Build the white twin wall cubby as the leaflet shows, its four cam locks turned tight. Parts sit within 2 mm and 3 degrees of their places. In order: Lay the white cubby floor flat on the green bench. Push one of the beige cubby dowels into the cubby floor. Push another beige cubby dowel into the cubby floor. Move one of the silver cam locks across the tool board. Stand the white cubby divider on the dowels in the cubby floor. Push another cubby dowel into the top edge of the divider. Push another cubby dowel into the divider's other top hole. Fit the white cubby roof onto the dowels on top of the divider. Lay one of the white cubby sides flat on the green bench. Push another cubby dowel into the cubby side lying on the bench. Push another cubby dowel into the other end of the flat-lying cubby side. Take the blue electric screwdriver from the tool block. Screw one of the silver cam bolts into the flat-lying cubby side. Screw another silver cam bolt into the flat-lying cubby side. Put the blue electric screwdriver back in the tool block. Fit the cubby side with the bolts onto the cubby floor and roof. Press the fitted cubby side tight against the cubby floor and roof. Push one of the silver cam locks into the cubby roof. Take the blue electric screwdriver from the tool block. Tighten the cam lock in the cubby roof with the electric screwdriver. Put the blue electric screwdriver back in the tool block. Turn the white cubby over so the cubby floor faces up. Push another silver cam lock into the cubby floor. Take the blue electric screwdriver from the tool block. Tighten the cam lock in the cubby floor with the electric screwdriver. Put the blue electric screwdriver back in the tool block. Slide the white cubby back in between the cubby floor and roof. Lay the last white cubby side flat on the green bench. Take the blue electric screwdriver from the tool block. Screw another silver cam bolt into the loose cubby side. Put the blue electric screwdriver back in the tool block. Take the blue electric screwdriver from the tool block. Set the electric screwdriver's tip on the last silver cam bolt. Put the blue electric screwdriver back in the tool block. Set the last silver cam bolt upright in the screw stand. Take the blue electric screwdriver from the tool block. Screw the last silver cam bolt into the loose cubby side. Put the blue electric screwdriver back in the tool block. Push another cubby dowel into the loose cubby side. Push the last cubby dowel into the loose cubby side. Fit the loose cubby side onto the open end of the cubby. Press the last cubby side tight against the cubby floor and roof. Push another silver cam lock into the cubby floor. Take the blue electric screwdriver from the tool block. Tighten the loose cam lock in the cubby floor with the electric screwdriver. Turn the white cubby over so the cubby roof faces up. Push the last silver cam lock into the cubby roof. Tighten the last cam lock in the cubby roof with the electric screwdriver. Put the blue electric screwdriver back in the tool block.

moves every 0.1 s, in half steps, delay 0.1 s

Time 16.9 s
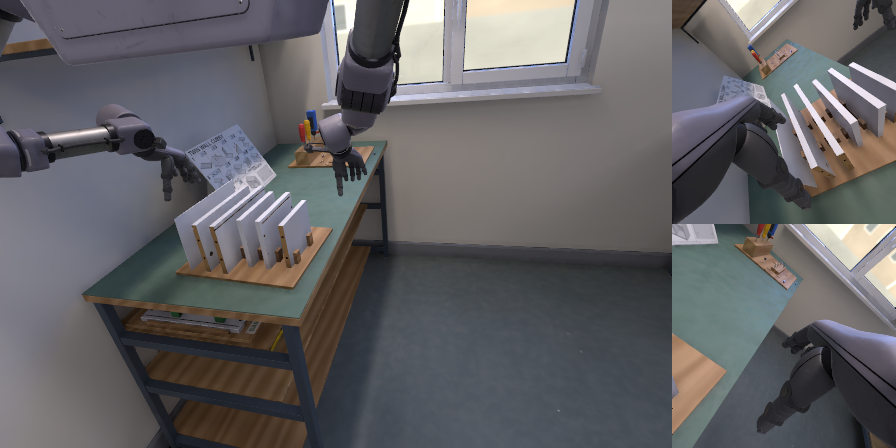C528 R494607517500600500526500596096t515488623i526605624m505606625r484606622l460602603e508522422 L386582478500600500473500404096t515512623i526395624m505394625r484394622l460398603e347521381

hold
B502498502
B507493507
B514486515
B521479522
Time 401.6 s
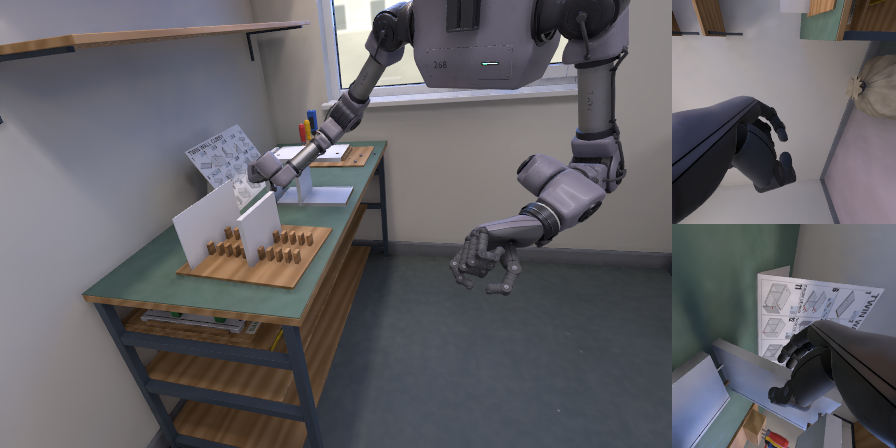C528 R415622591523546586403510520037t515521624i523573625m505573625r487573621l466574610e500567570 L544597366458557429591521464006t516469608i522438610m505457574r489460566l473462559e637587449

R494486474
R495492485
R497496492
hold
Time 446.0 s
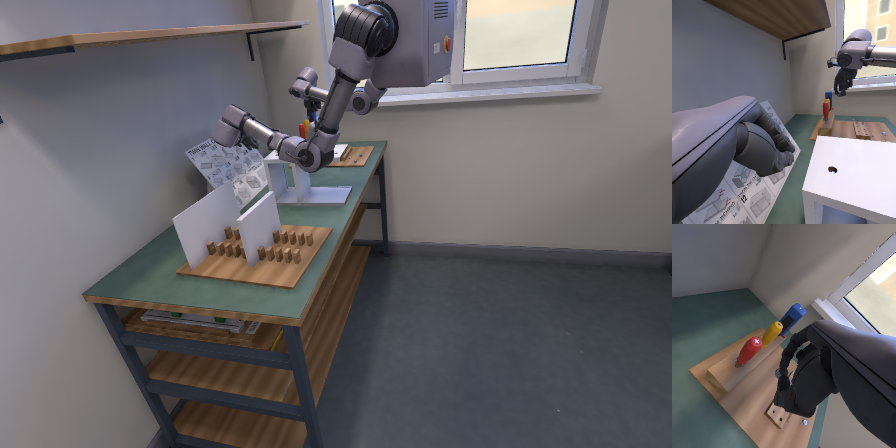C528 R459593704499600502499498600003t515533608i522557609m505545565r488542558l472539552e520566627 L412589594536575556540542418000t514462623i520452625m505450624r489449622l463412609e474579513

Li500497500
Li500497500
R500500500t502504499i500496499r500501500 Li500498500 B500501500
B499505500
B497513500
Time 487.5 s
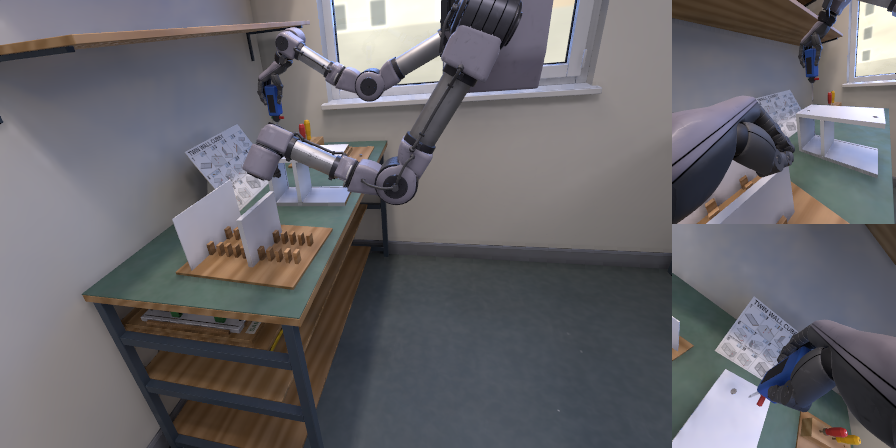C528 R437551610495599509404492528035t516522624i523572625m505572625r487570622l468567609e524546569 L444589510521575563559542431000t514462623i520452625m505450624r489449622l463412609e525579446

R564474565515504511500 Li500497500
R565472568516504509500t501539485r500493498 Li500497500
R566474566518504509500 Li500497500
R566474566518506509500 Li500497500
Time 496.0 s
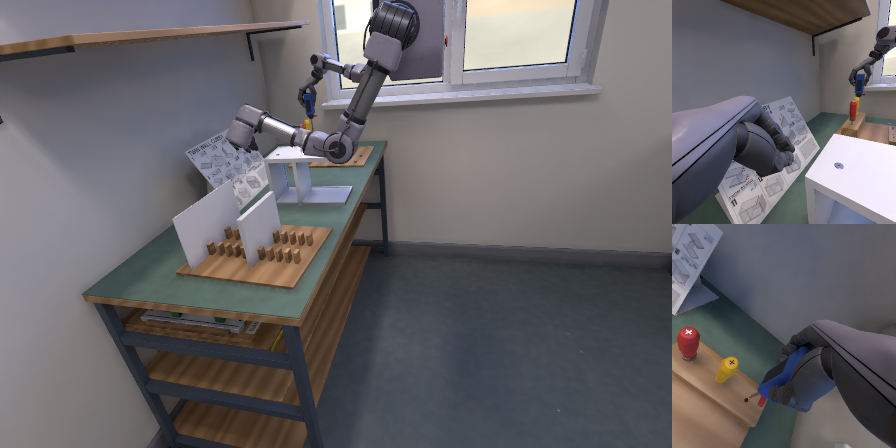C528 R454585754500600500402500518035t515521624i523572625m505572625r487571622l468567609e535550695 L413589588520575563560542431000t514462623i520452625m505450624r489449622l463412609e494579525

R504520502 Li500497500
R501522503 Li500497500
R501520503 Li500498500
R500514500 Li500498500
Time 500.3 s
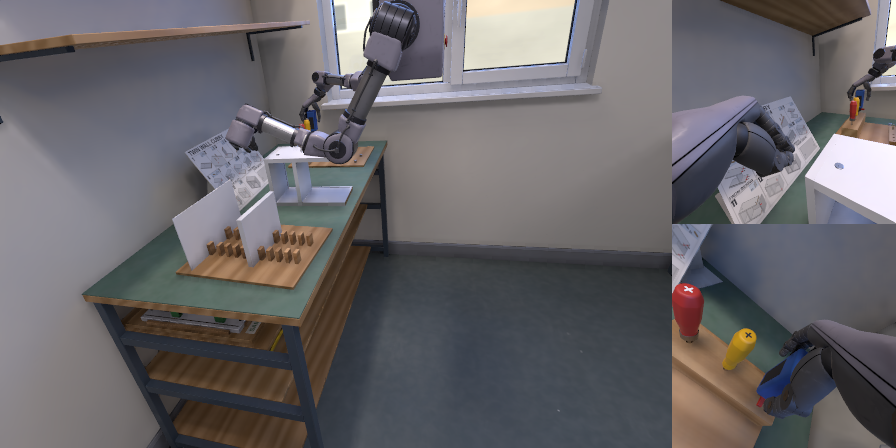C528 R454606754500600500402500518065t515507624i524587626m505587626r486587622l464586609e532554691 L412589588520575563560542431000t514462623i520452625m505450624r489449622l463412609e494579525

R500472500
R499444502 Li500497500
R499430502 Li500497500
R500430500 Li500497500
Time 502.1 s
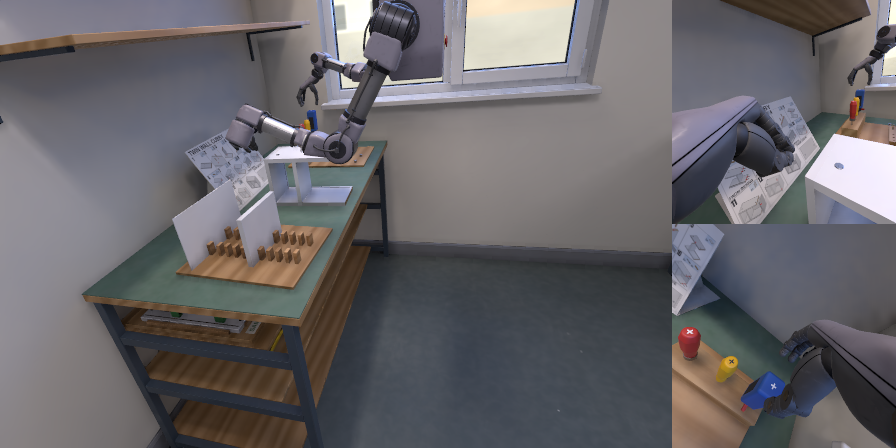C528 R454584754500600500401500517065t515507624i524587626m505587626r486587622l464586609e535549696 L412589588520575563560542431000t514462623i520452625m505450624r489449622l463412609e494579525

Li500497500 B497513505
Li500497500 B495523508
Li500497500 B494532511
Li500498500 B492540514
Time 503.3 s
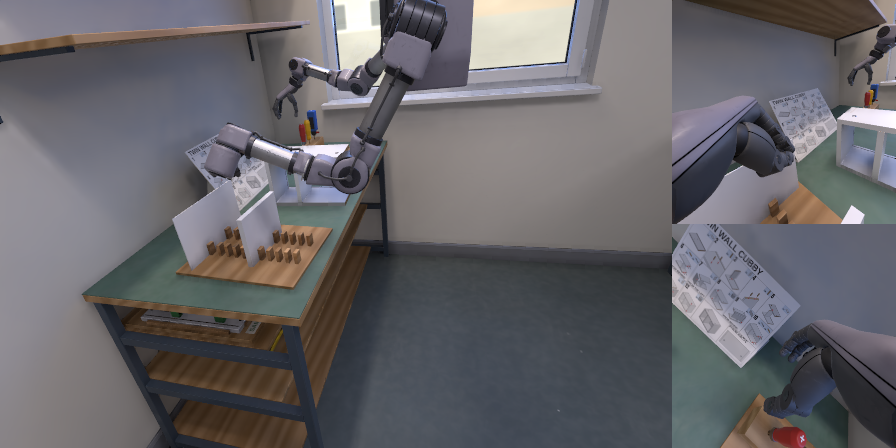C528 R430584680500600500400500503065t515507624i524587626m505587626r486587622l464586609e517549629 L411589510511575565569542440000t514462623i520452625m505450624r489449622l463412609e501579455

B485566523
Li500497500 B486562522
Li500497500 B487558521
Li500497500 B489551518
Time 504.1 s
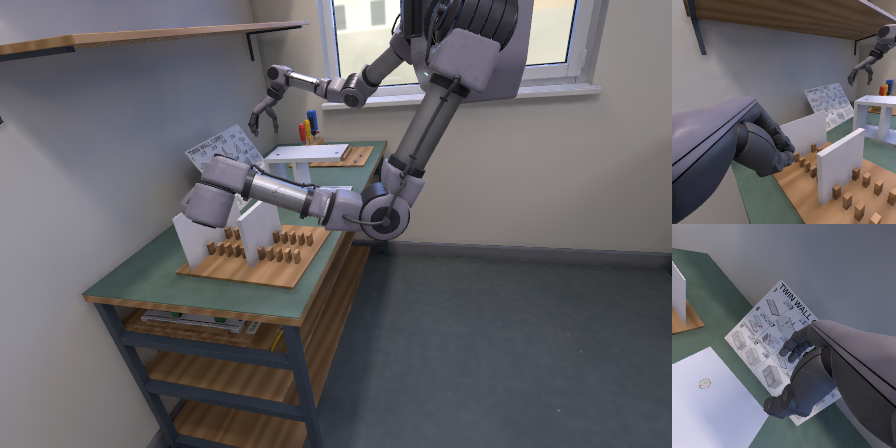C528 R418584617500600500400500492065t515507624i524587626m505587626r486587622l464586609e510549580 L419589446504575566575542448000t514462623i520452625m505450624r489449622l463412609e513579405

Li500497500 B499509503
Li500497500
Li500497500
Li500497500
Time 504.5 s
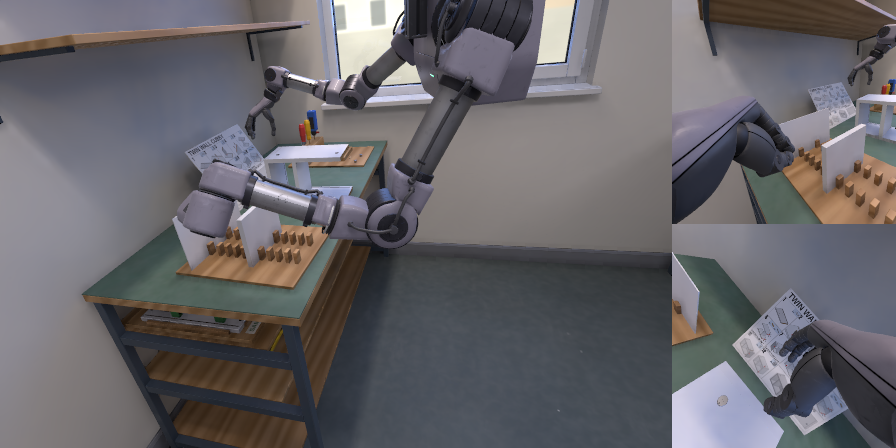C528 R417584613500600500400500491065t515507624i524587626m505587626r486587622l464586609e510549577 L419589442503575566575542449000t514462623i520452625m505450624r489449622l463412609e514579402

Li500498500
Li500498500
hold
hold
R510508476516502498500t500503500i500499500m500498500r500498500l500498500 Li500497500
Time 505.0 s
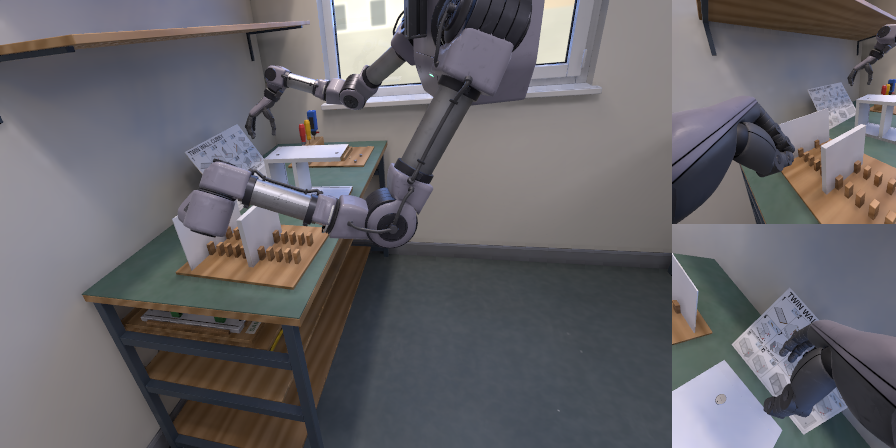C528 R417584613500600500400500491065t515507624i524587626m505587626r486587622l464586609e510549577 L419589442503575566575542449000t514462623i520452625m505450624r489449622l463412609e514579402

R517516453530504495500t500506500i500495500m500494500r500495500l501495500 Li500497500
R523524438535504493500t500509500i499492500m500491500r501492500l502492500 Li500497500
R522522442537504494500t500511500i499489500m500489500r501490500l502491500 Li500497500
R523520445537504494500t500504500i500495500m500495500r500495500l501496500 Li500498500
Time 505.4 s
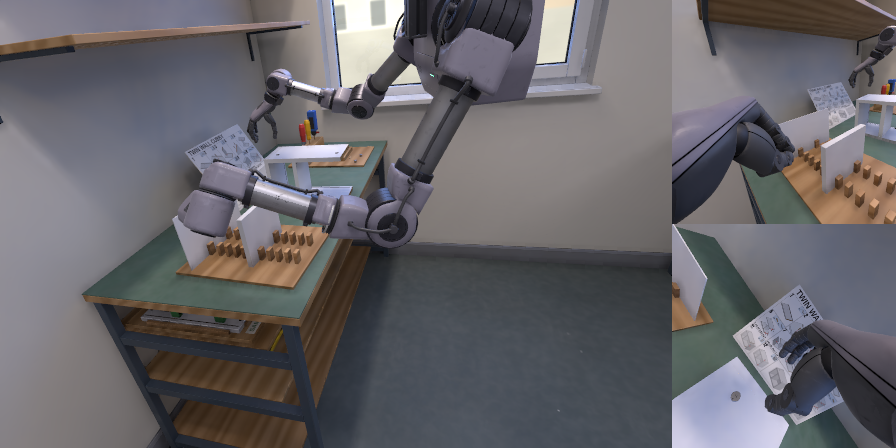C528 R421587604503598521400505494052t515513624i524581626m505580626r486581622l465580610e517562570 L420589442503575566575542449000t514462623i520452625m505450624r489449622l463412609e514579402

R524522443537502494500t500503500i500495500m500496500r500495500l501497500 Li500498500
R521522444535504493500t500501500
R520520446535504493500t501513498i499492499m500495499
R520520446537504494500t500501500i500499500m500499500 Li500497500
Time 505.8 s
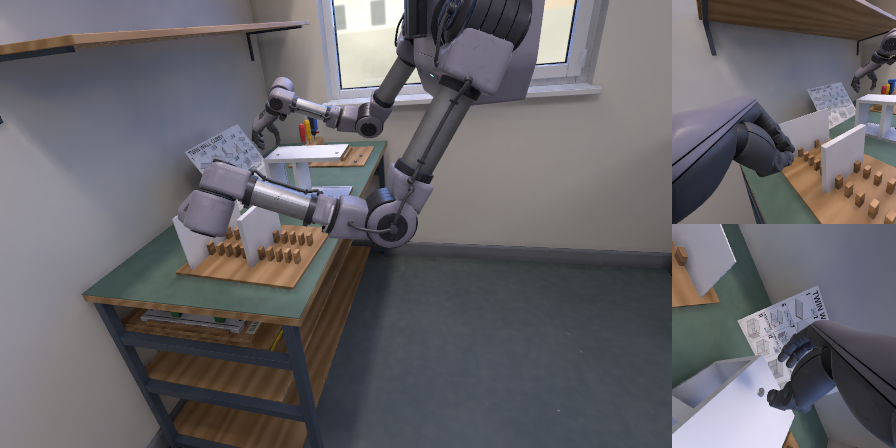C528 R426591593508588546400509499041t515518624i523574626m505574626r487575622l466576610e520574554 L419589442503575566575542449000t514462623i520452625m505450624r489449622l463412609e514579402

R523522445537504494500t500499500 Li500497500
R523524445538504492500t499495501m500502500 Li500497500
R522524446538504492500 Li500497500
R522522446537504494500 Li500498500
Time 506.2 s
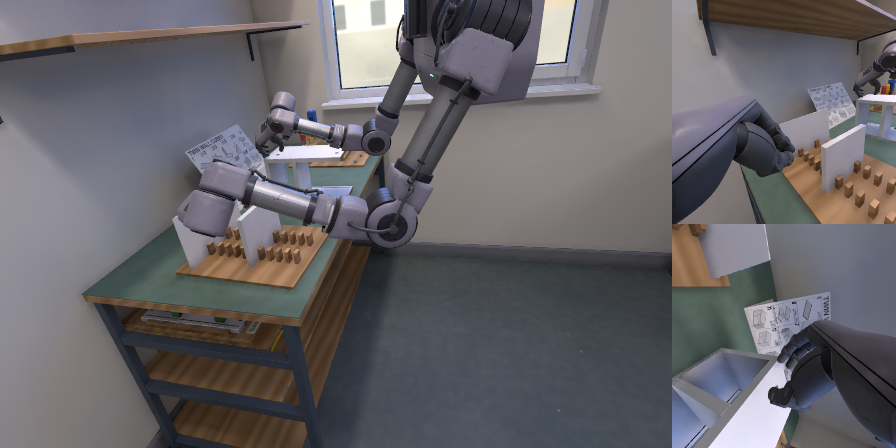C528 R431595582513572568401513505039t515519624i523574626m505574625r487574622l466575610e523582534 L419589442503575566575542449000t514462623i520452625m505450624r489449622l463412609e514579402

R521524448537504494500 Li500498500
R521526450537504494500
R522526453535504493500
R522530462533504494500 Li500497500
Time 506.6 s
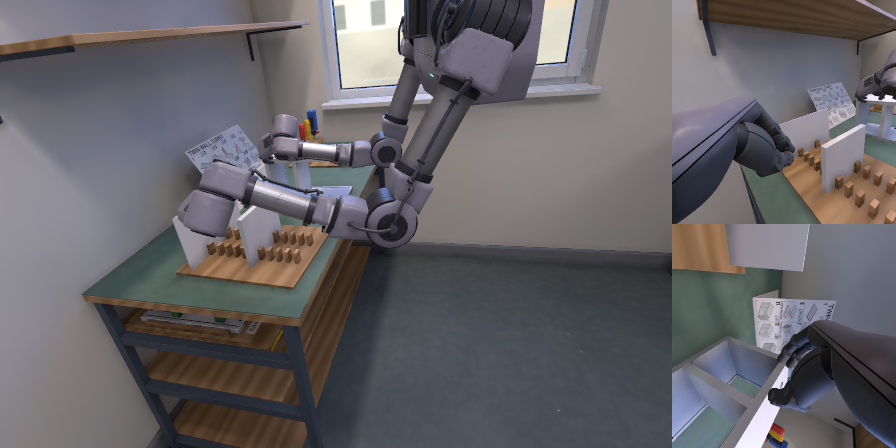C528 R436599572518551584402515512040t515519624i523574626m505574625r487574622l466575610e529585518 L419589442503575566575542449000t514462623i520452625m505450624r489449622l463412609e514579402

R521536470530504495500 Li500497500
R520544482528502496500 Li500497500
R519552497521502496500 Li500497500
R518564518514502497500 Li500498500
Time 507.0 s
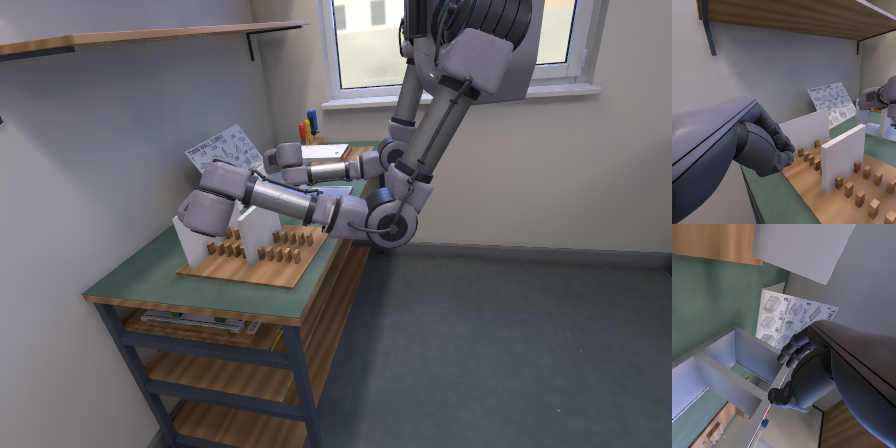C528 R441607566521531593403515517040t515519624i523574626m505574625r487574622l466575610e534587514 L419589442503575566575542449000t514462623i520452625m505450624r489449622l463412609e514579402

R515572537509500499500 Li500498500
R514574545
R514568545
R508548534 Li500497500
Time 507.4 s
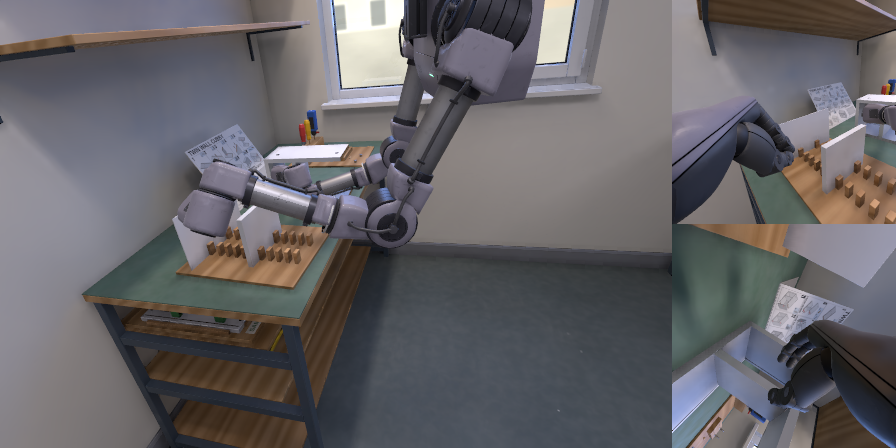C528 R444622574522526594403515519040t515519624i523574626m505574625r487574622l466575610e535587522 L419589442503575566575542449000t514462623i520452625m505450624r489449622l463412609e514579402

R505528519 Li500497500
R501512509 Li500497500
Li500497500
Li500498500
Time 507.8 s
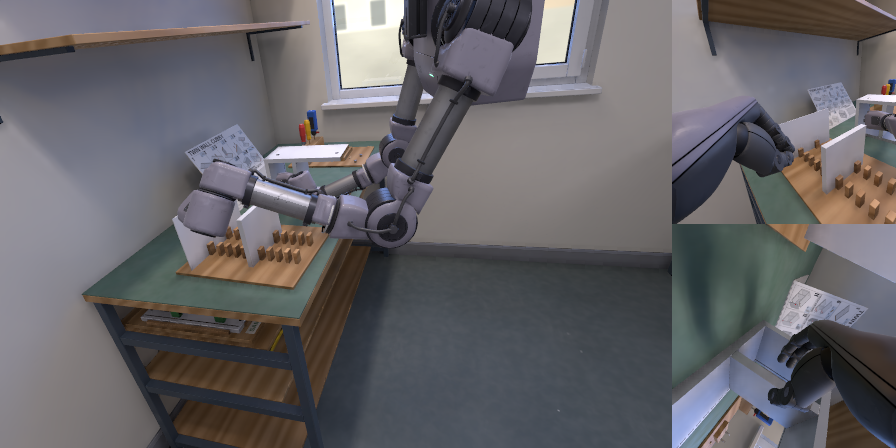C528 R445627578522526594403515518040t515519624i523574626m505574625r487574622l466575610e534587524 L419589442503575566575542449000t514462623i520452625m505450624r489449622l463412609e514579402

Li500498500
hold
hold
R505506524 Li500497500
R511514548 Li500497500
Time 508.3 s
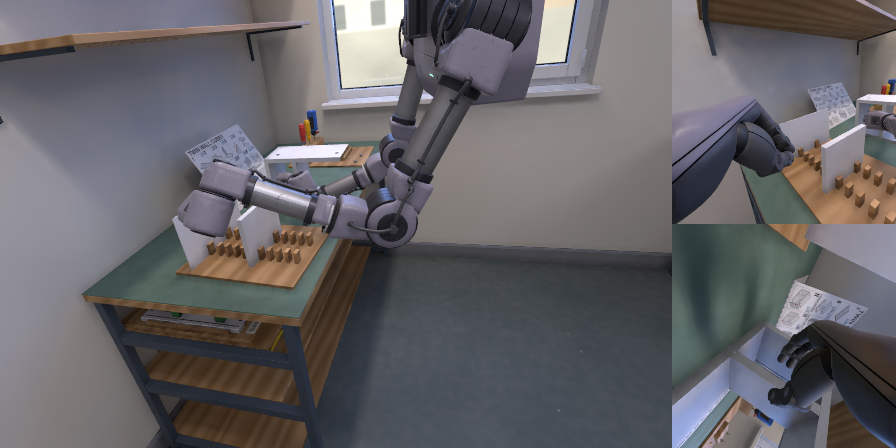C528 R445628579522526594403515518040t515519624i523574626m505574625r487574622l466575610e535587525 L419589442503575566575542449000t514462623i520452625m505450624r489449622l463412609e514579402

R514516560 Li500497500
R515516558 Li500497500
R513516557 Li500498500
R513516553 Li500498500
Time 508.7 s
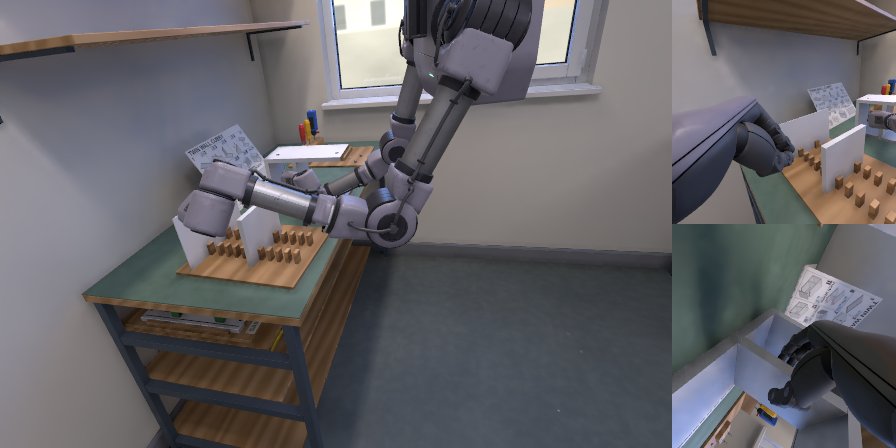C528 R448631592522526594403515518040t515519624i523574626m505574625r487574622l466575610e536586533 L419589442503575566575542449000t514462623i520452625m505450624r489449622l463412609e514579402

R510508534
R504504512
Li500497500
Li500497500
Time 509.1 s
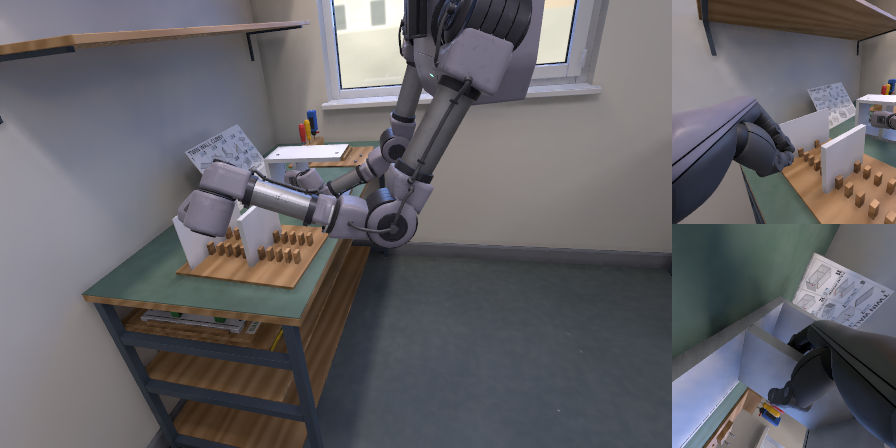C528 R449633596522526594403515518040t515519624i523574626m505574625r487574622l466575610e536586536 L419589442503575566575542449000t514462623i520452625m505450624r489449622l463412609e514579402

Rt500503500i500498500m500498500r500497500l500499500 Li500497500
Rt500506500i499494500m500495500r501494500l501496500 Li500497500
Li500498500
Rt500505500i499494500m500495500r501494500l501496500 Li500498500
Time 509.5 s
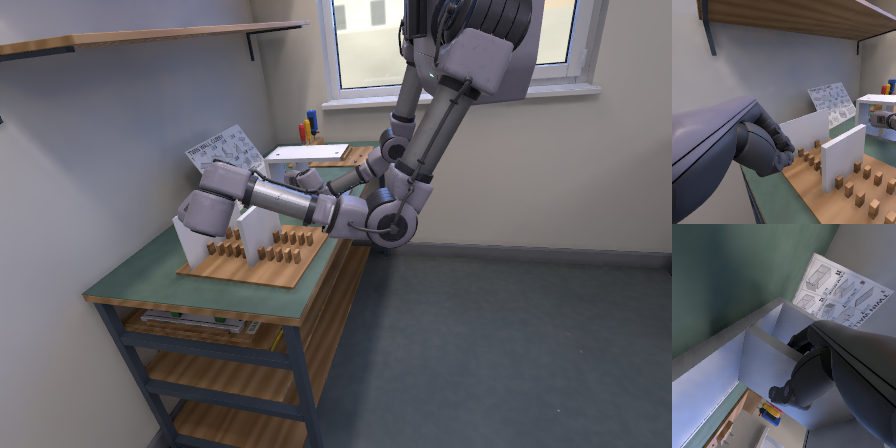C528 R449633596522526594403515518031t515524624i522569626m505570625r487569622l467572610e536586536 L419589442503575566575542449000t514462623i520452625m505450624r489449622l463412609e514579402

Rt500505500i499494500m500495500r501494500l501495500
Ri499494500m500495500r501494500
Rt500505500i499494500m500495500r501494499l501495500 Li500497500
Rt500505500i500498500m500495500r501494499l501495500 Li500497500
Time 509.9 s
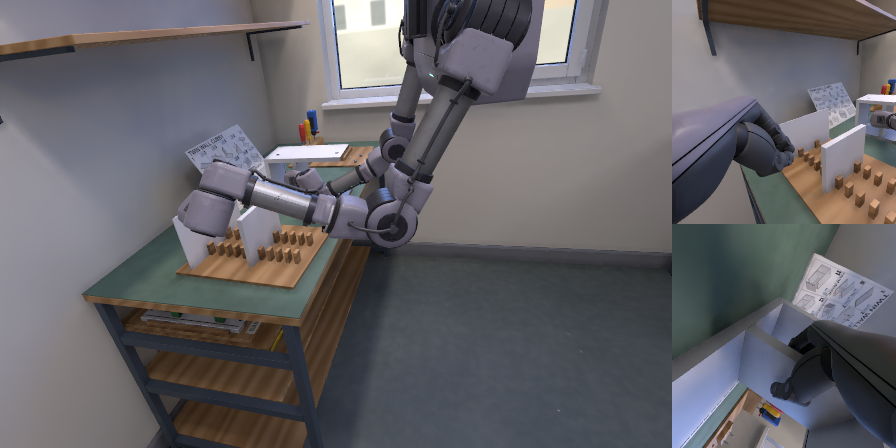C528 R449633596522526594403515518020t515529625i522564626m505564625r488562622l468567610e536586536 L419589442503575566575542449000t514462623i520452625m505450624r489449622l463412609e514579402

Ri500499499m500495500r501494500l501494500 Li500497500
Rt500505500m500495500l501494500 Li500497500
Rt500505500m500495500r500495500l501494500 Li500498500
Rt500503500m500500499r500500499l501494500 Li500498500
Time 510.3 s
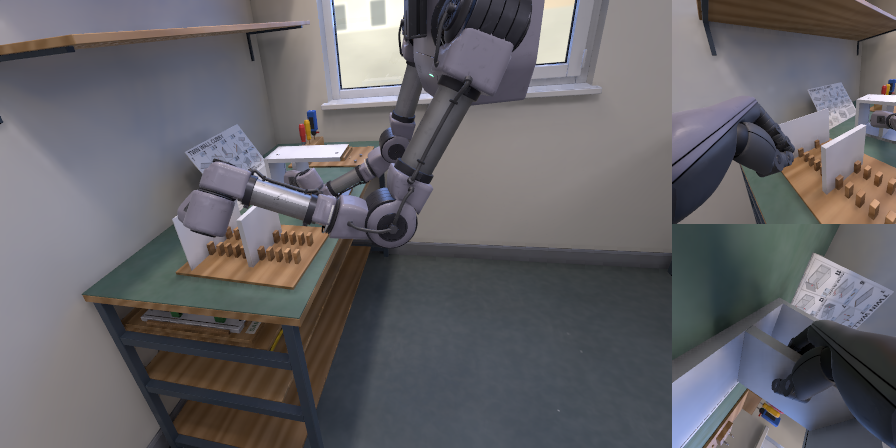C528 R449632596522526594403515518014t515533625i522564625m505560626r488558622l469560610e536586536 L419589442503575566575542449000t514462623i520452625m505450624r489449622l463412609e514579402

Rt502514495i499492498m500496498r500496499l501497500
Rt504528487i499484495m500492496r500495498
Rt505538479i498479491m500488494r500494498 Li500497500
Rt505537480r501493497 Li500497500
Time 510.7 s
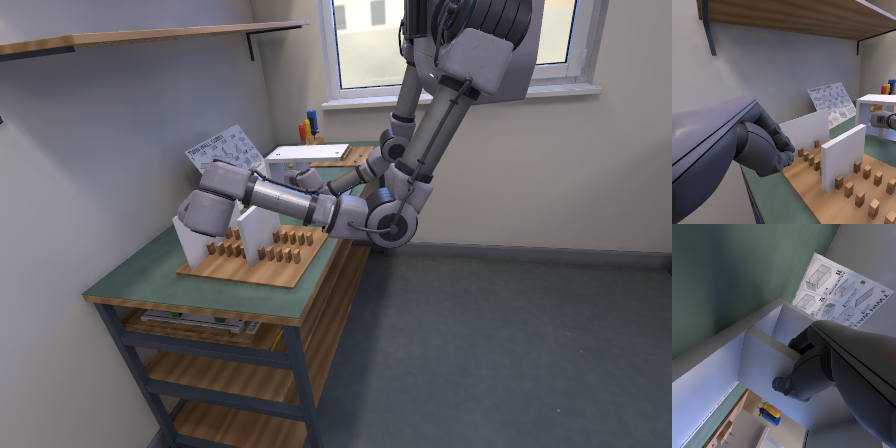C528 R450633597522526594403515518010t515536624i522562625m505559625r488557622l470557610e536586536 L420589442503575566575542449000t514462623i520452625m505450624r489449622l463412609e514579402

Ri498479492m500488495l500499500 Li500497500
Li500497500
Li500498500
Ri498479491 Li500498500
hold
R499496497498502499500
R496480490488502502500 Li500497500
R494462482476500505500 Li500497500
R491448479470500509500 Li500497500
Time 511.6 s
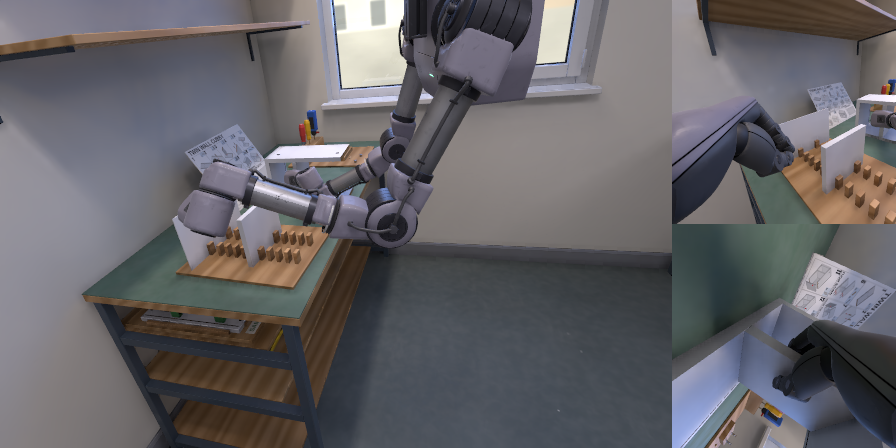C528 R450631595522533592403516518010t516536624i522562625m505559625r488557622l470556610e538587535 L420589442503575566575542449000t514462623i520452625m505450624r489449622l463412609e514579402

R489442480470500509500 Li500497500
R489448480473500508500 Li500498500
R491458481471500507500 Li500498500
R493466484471500507500t502534482m500487494
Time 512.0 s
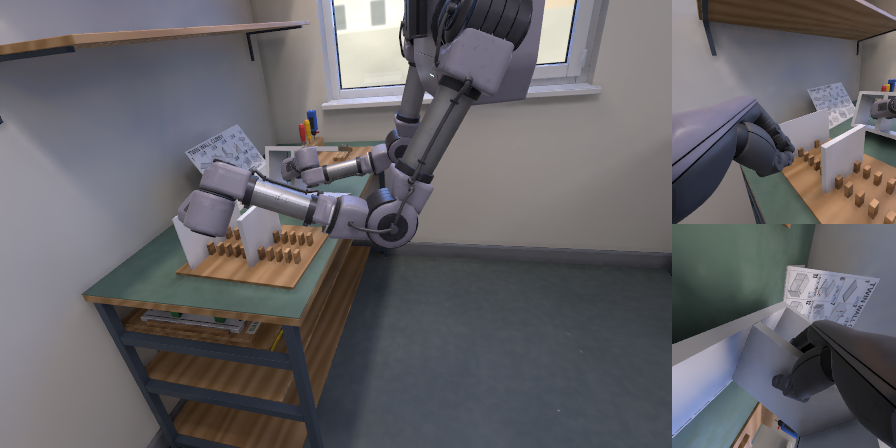C528 R448622590519554582402514514010t517537623i522563626m505560626r488557622l470556610e541587536 L420589442503575566575542449000t514462623i520452625m505450624r489449622l463412609e514579402

R493468486470500509500
R493470486470500509500 Li500497500
R493474484471500507500 Li500497500
R495478487472500506500 Li500497500
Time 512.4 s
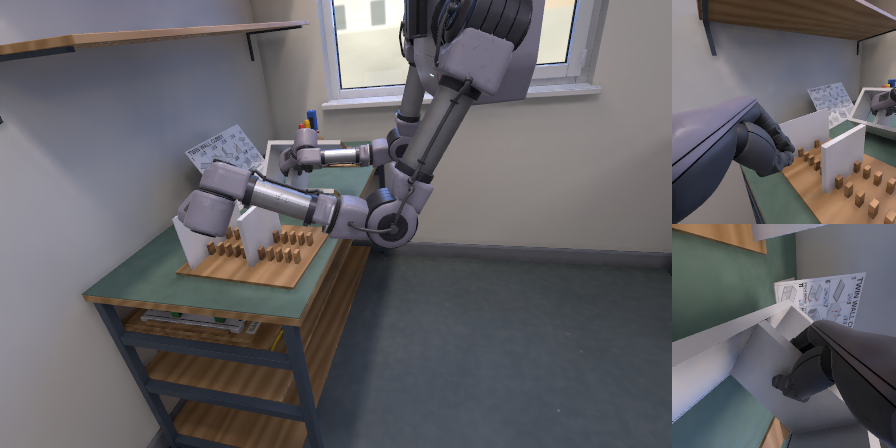C528 R447618586515573567401510511010t517537624i522563626m505559626r488556622l470556610e542586540 L420589442503575566575542449000t514462623i520452625m505450624r489449622l463412609e514579402

R495480487471500507500 Li500498500
R492478488471500507500t500535481i498477490 Li500498500
R492478488469500507500
R494484493472500506500t502536480i498477491m500489494r500496498 Li500497500
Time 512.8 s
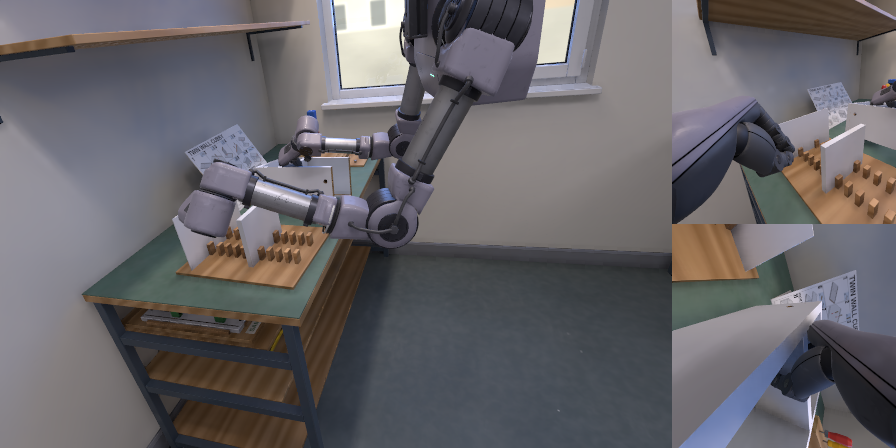C528 R446616582511587548401508509009t519537624i522563626m505559626r489555621l470556610e543585547 L420589442503575566575542449000t514462623i520452625m505450624r489449622l463412609e514579402

R495486491471500507500 Li500497500
R493488491468500509500 Li500497500
R495488491468500509500 Li500497500
R494488493469500507500r500498499 Li500498500
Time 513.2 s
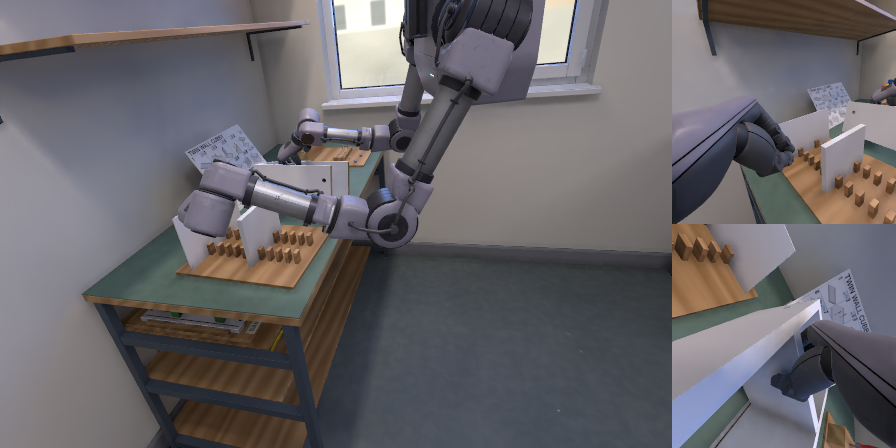C528 R445616579506596528400505507009t519537624i522563626m505559625r489554620l470556610e545581556 L420589442503575566575542449000t514462623i520452625m505450624r489449622l463412609e514579402

R494488493469500507500 Li500498500
R496490494468500509500
R496492494466500508500
R496492494466500508500 Li500497500
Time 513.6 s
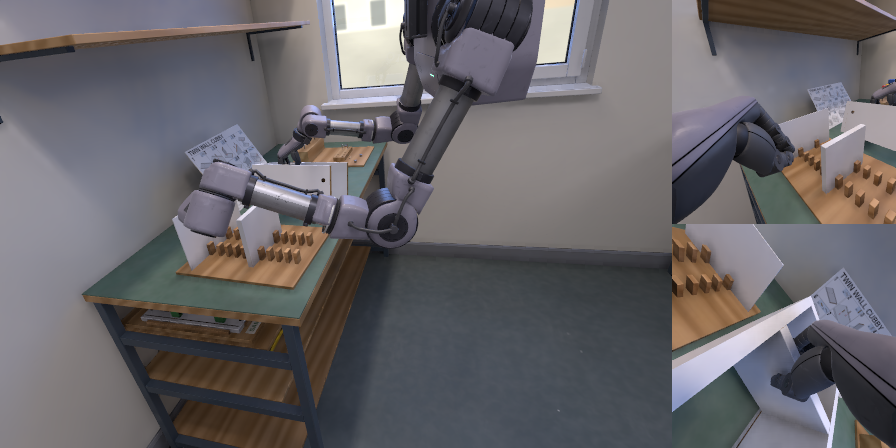C528 R445615577501600506400501507009t519536624i522563626m505559625r489555620l470556610e548576566 L420589442503575566575542449000t514462623i520452625m505450624r489449622l463412609e514579402

R495492496468500509500m500491496r500498500 Li500497500
R497494497469500507500 Li500497500
R496498498472500506500 Li500497500
R496504498478500506500 Li500498500
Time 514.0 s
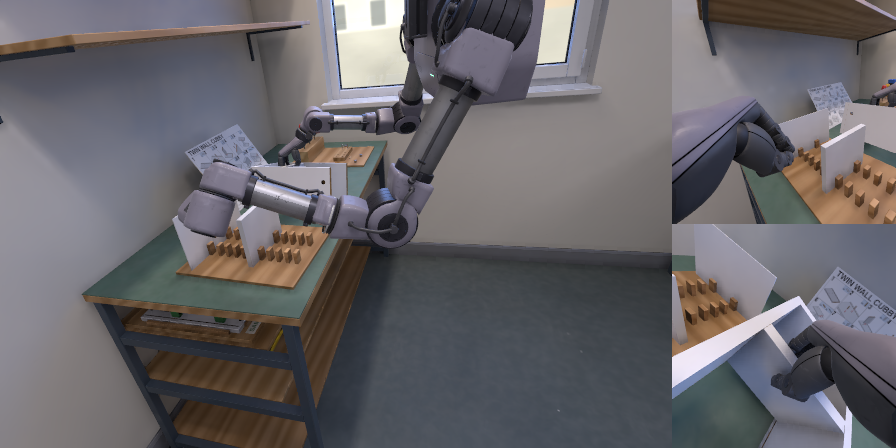C528 R444615575497599484400498507009t518536624i522563626m505559625r489555621l470556610e551572574 L420589442503575566575542449000t514462623i520452625m505450624r489449622l463412609e514579402

R498512499485500505500 Li500498500
R499520502
R500526504
R499526502 Li500497500
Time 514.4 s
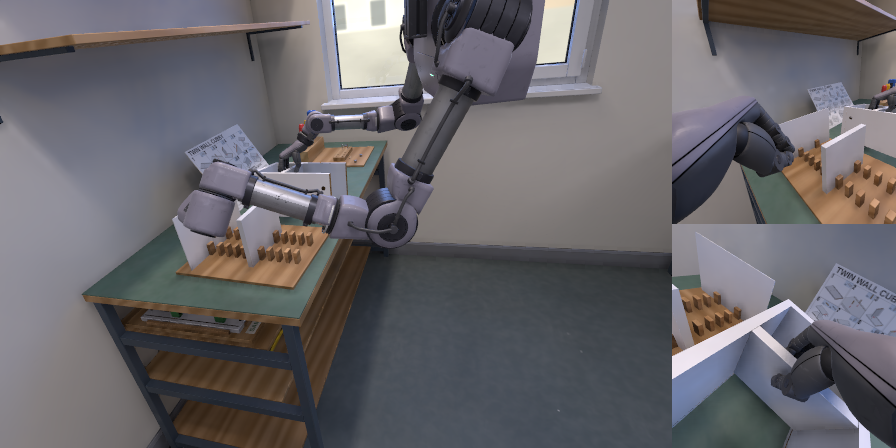C528 R444620574494597475400496507009t518536624i522563626m505559624r489555621l470556610e551572573 L420589442503575566575542449000t514462623i520452625m505450624r489449622l463412609e514579402

R499524502 Li500497500
R499514502 Li500497500
R502514501 Li500498500
R504514500m500492498r500497499 Li500498500
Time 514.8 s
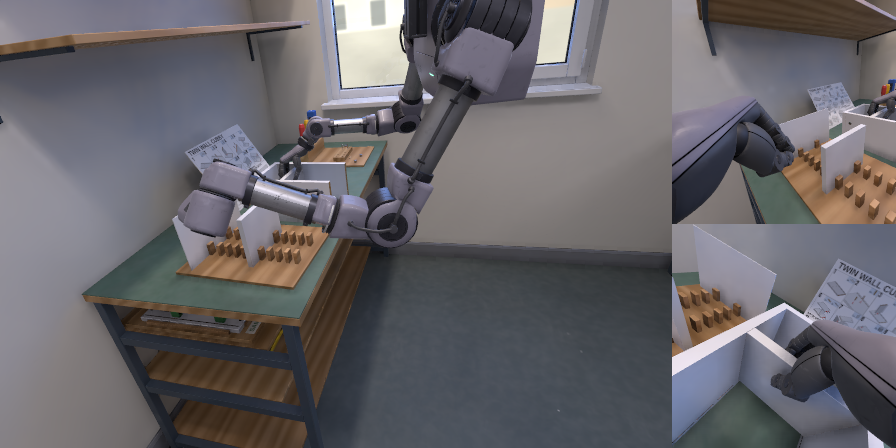C528 R443622574493597475400495507009t518536624i522562626m505558624r489555621l470556610e551573572 L419589442503575566575542449000t514462623i520452625m505450624r489449622l463412609e514579402

hold
R505520498t502528487i499483493m500494498 Li500497500
Rt500510497i500494498m500497499r500499500 Li500497500
Rt500499500i500501500m500500499r500501500 Li500497500
Rl500501500 Li500497500
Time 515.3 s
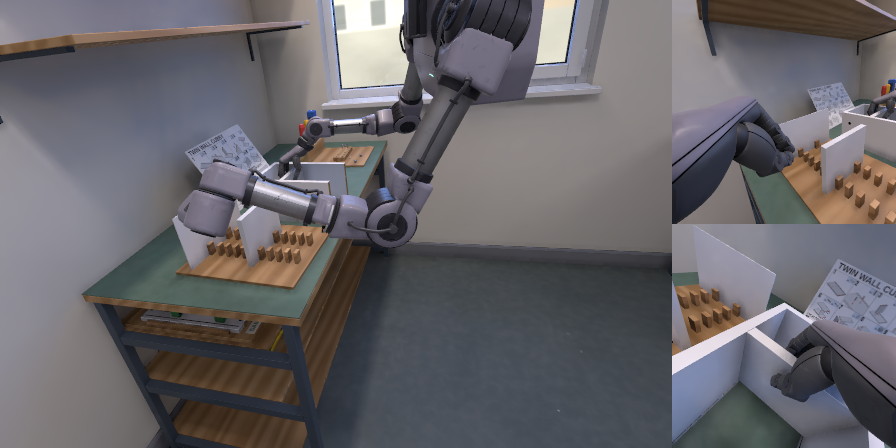C528 R443622574493597475400495507010t519536624i522563626m505559625r489555621l470556610e551573571 L419589442503575566575542449000t514462623i520452625m505450624r489449622l463412609e514579402

Rt499499500i500501500m500501500r500501500l500502500 Li500498500
Rm500501500r500501500 Li500498500
Rt500497500i500502500m500503500r500504500l499504500
Rt499492500i501506500m500507500r499509500l499506500
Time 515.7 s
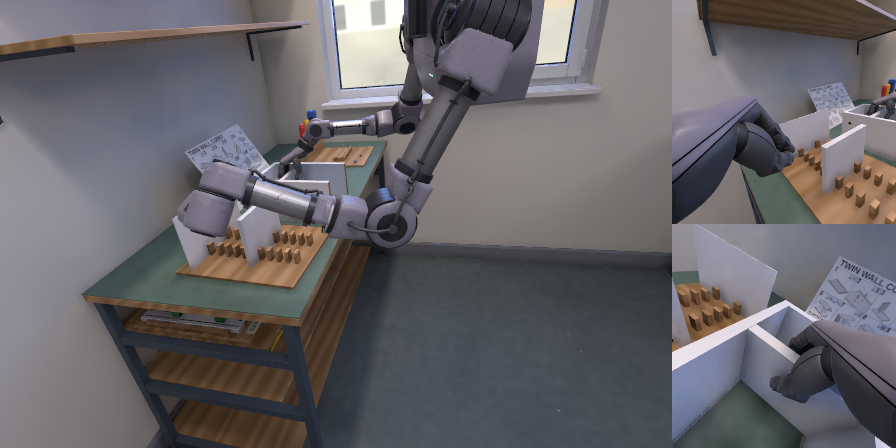C528 R443624574494597475400495507014t519534624i522565626m505561625r488557621l470558610e550574571 L419589442503575566575542449000t514462623i520452625m505450624r489449622l463412609e514579402

Rt498489500i501509499m500512500r499511500l498511500 Li500497500
Rt497488500i501512498m500513500r499511500l498510500 Li500497500
Ri501506499m500508500r499510500l498512500 Li500497500
Ri500501500m500502500 Li500497500
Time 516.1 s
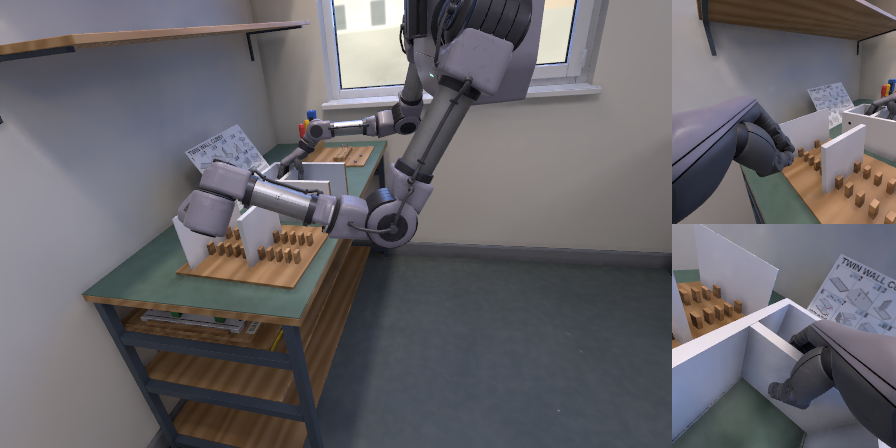C528 R444625574494597475400496507038t516522624i523576625m505574625r487569621l467569610e551574571 L419589442503575566575542449000t514462623i520452625m505450624r489449622l463412609e514579402

Ri500497501m500499501 Li500498500
Li500498500
Rt499500500
hold
